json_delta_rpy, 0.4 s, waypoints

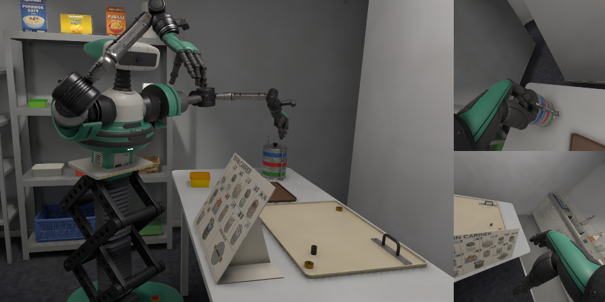R 494 -137 1275, 0 0 -100, 100 0 0, 96, tips 15 -12 123, 21 106 124, 4 106 125, -13 107 122, -28 104 102. L 376 743 998, 0 -1 -100, 3 -100 1, 8, tips 15 -34 124, 24 -57 126, 6 -56 125, -10 -43 56, -22 -42 51. Base. Camera 1206 -971 1312, -55 81 -21, 82 57 3

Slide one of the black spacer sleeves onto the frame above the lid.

{"right": {"position": {"x": 0.4, "y": 0.2, "z": -0.1}}, "left": {"position": {"x": -78.5, "y": 65.9, "z": 26.7}, "rotation": {"roll": 0.1, "pitch": 0.3, "yaw": 20.7}, "grip": 0.00, "thumb": {"thumb_x": 0.0, "thumb_y": -18.0, "thumb_z": -6.0}, "index": {"index_x": -2.2, "index_y": 11.6, "index_z": -4.5}, "middle": {"middle_x": -0.2, "middle_y": 9.1, "middle_z": -4.6}, "ring": {"ring_x": 0.2, "ring_y": 0.5, "ring_z": 0.1}, "little": {"little_x": 0.6, "little_y": 0.4, "little_z": 0.3}}}
